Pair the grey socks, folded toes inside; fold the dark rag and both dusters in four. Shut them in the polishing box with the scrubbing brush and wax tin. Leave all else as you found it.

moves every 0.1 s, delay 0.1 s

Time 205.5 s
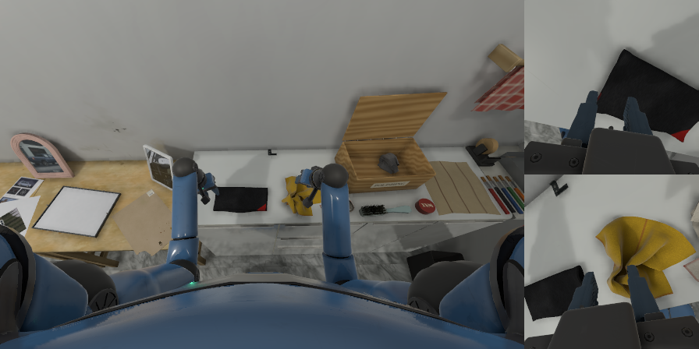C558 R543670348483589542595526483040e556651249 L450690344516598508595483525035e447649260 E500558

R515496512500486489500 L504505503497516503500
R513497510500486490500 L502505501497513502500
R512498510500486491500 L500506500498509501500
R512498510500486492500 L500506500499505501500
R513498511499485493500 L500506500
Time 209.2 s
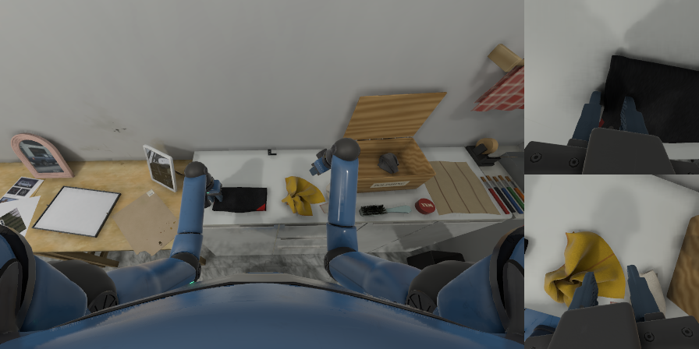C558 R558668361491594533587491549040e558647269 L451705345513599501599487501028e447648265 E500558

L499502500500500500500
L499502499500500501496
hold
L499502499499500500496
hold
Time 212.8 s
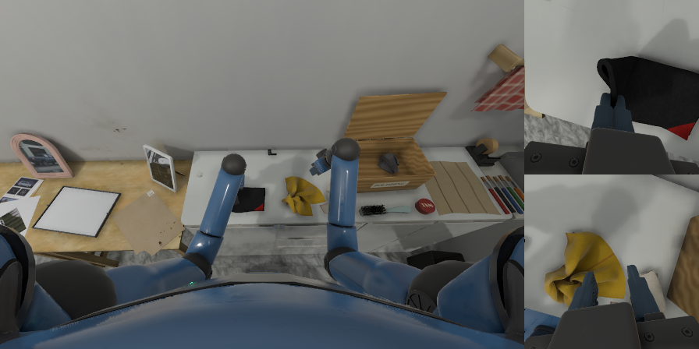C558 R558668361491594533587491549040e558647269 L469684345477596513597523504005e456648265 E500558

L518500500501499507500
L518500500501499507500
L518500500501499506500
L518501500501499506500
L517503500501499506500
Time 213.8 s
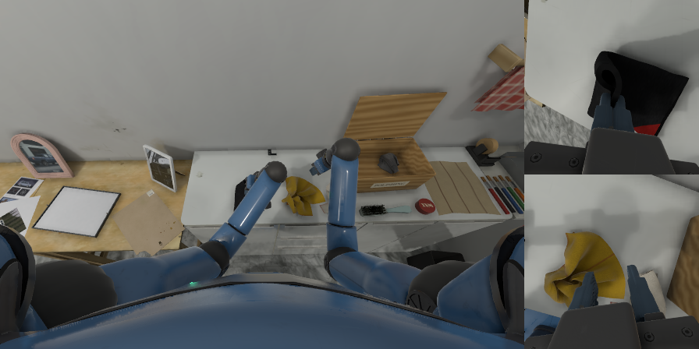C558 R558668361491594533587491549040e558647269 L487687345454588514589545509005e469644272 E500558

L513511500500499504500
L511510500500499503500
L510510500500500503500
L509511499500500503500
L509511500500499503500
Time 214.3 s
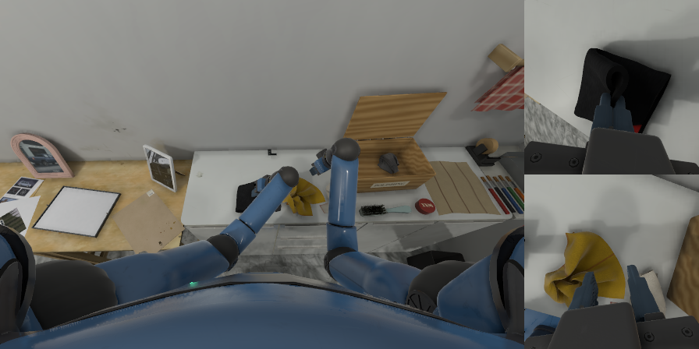C558 R558668361491594533587491549040e558647269 L494694345447584514585552509005e475641275 E500558

L508511500500499503500
L506509500
L504507499500500501500
L503505500500500501500
L502503500500500501500
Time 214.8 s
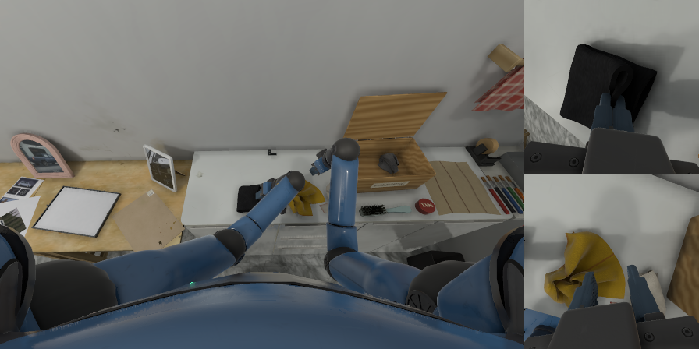C558 R558668361491594533587491549040e558647269 L498699345443581513582556510005e479638278 E500558

L501502500
hold
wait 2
L500499500500500500512
hold
hold
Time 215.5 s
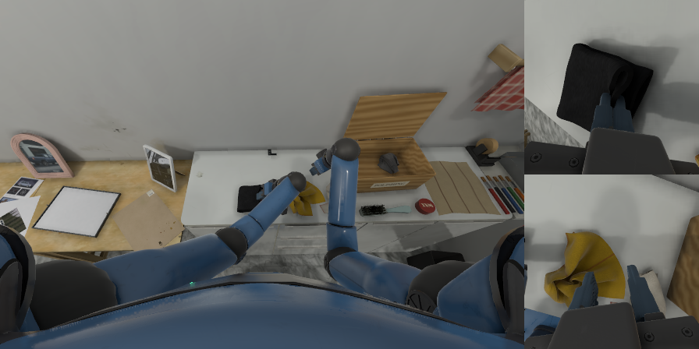C558 R558668361491594533587491549040e558647269 L499700345443581513582557510005e480637279 E500558

hold
hold
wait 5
L501500499
L503500499
L506499500
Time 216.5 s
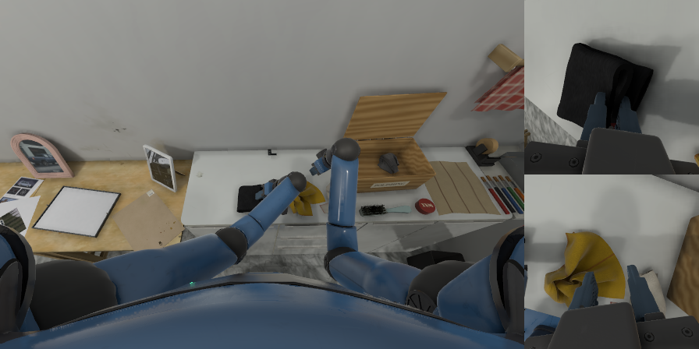C558 R558668361491594533587491549040e558647269 L499700345442581513582557510017e480637279 E500558

L508497500
L509496500501500500500
L508496500
L509493500500500498500
L510491500500500496500
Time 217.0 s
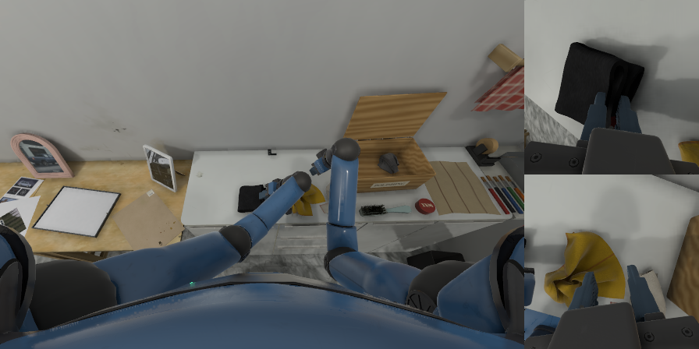C558 R558668361491594533587491549040e558647269 L503699345443581514582556511017e483636280 E500558

L509489500500501495500
L507487500500501495500
L503485500501502493500
L498483500501504490500
L492480499501506488500
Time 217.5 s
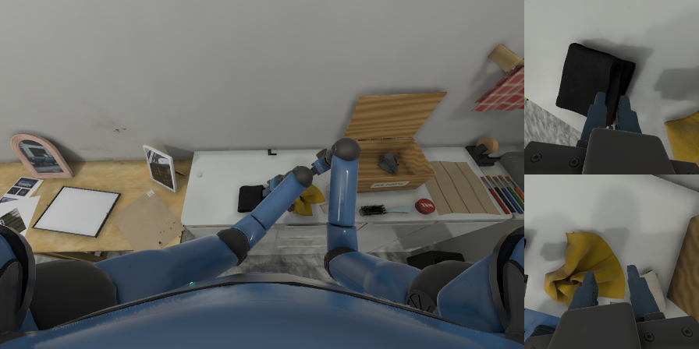C558 R558668361491594533587491549040e558647269 L507691345453587516588546509017e481637278 E500558

L486477497502506488500
L481478496502506488500
L479480496502506489500
L475482496502508490500
L471484496503509491500
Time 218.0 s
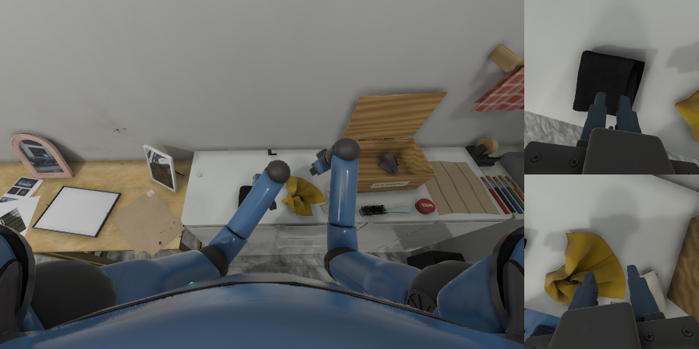C558 R558668361491594533587491549040e558647269 L498680344476594524597525498017e468645269 E500558

L467486495503509492500
L465488493503508493500
L463490493503508494500
L462491493503508494500
L462492492503507494500
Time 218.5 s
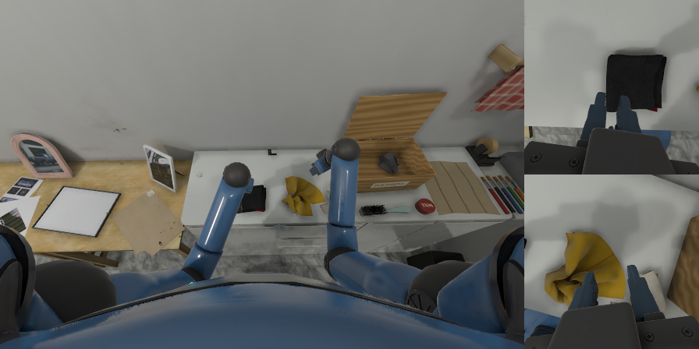C558 R558668361491594533587491549040e558647269 L479673341495595531598511483017e454650256 E500558

L462493492504508495500
L462495492503509495500
L462496493503509496500
L461497492503509498500
L460497492502510500500
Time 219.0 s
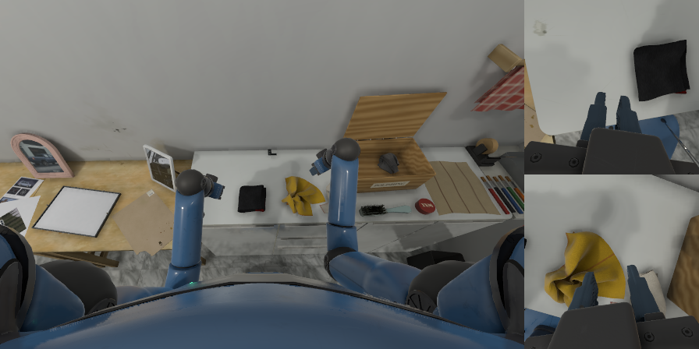C558 R558668361491594533587491549040e558647269 L458670336510592537594503467017e449651244 E500558

L461497492502510501500
L462498492501510502500
L470500493501509502500
L479500496501507501500
L490500498
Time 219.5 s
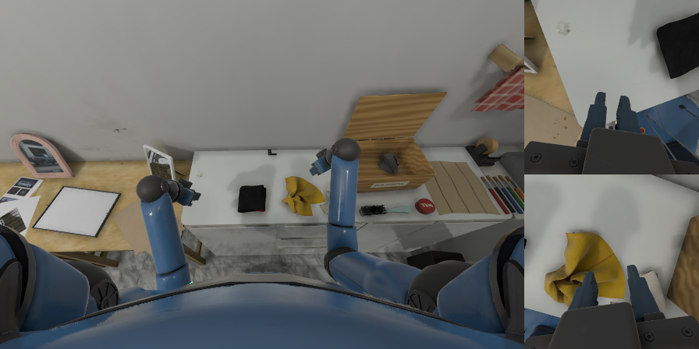C558 R558668361491594533587491549040e558647269 L439669332516591537587505450017e449651241 E500558

hold
R500500500
hold
R499500499499500500505
R493501497499501501500
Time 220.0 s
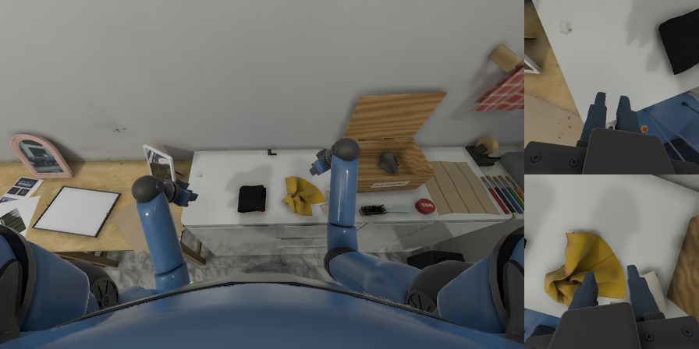C558 R558668361491594533587491549040e558647269 L437669332516591537586505449017e449651242 E500558

R485502495498502502500
R475504491496504504500
R468506488495506505500
R464508488494507505500
R463508488494507506500
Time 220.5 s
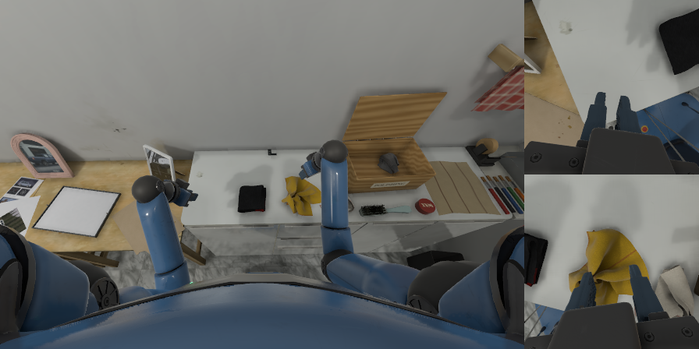C558 R546670356487595528590500543045e556648268 L437669332516591537586505449017e449651242 E500558

R464509488494507506500
R464510488493508506500
R464512489492509507500
R465512490492509507500
R468513492493507505500
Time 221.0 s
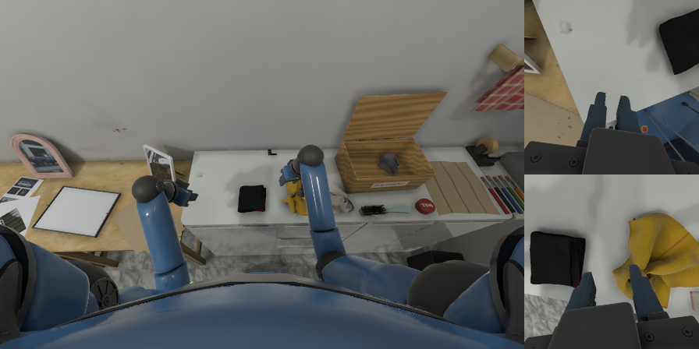C558 R526676350480596517595515527045e552648266 L437669332516591537586505449017e449651242 E500558

R472513494494506502500
R474514494494506501500
R475515494494505501500
R475517495494505500500
R477518496493506500500
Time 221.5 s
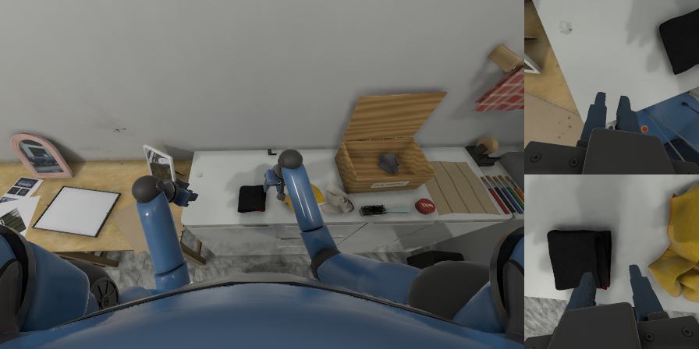C558 R510684347478597508597520514045e548647268 L437669332516591537586505449017e449651242 E500558

R482518496492507500500
R487518497493507500500
R492517498496504500500
R498514499
R500511500
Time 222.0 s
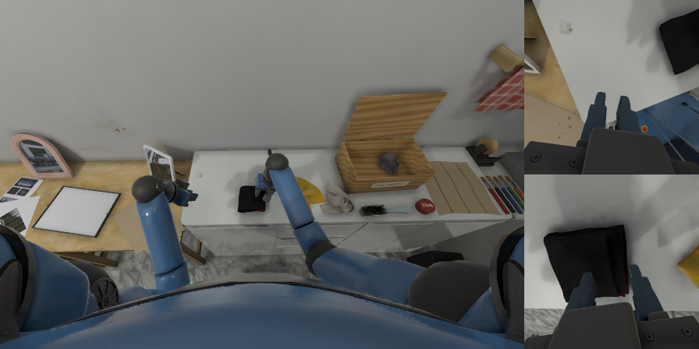C558 R503694345479598499598521501045e545645272 L437669332516591537586505449017e449651242 E500558

R501508499
hold
hold
hold
R500501500
R500502500
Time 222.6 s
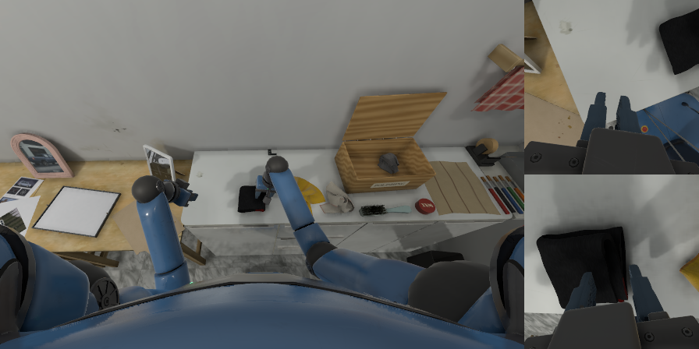C558 R503697345479598500598521501045e545646271 L437669332516591537586505449017e449651242 E500558

R500503500
R500504500
R499505500500501500500
R499505500
R499505500
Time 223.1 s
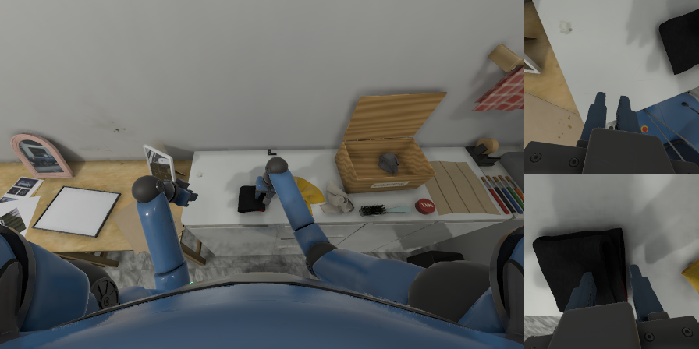C558 R503699345479598500598521501045e545646271 L437669332516591537586505449017e449651242 E500558

R500506500
R500505501
R500505501
R499505500
R499505499
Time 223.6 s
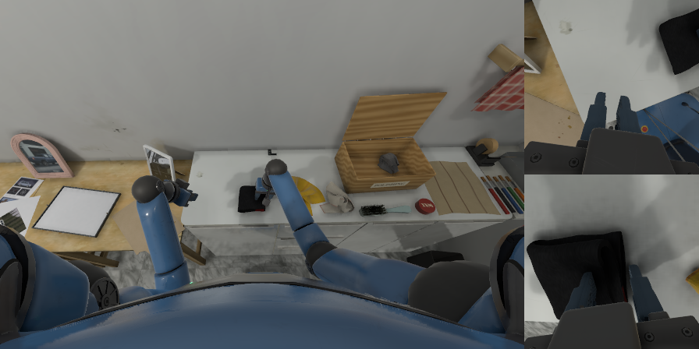C558 R502702345479598500598521501045e545646271 L437669332516591537586505449017e449651242 E500558

R499505500
R500504500
hold
hold
R500502500500500500496
hold
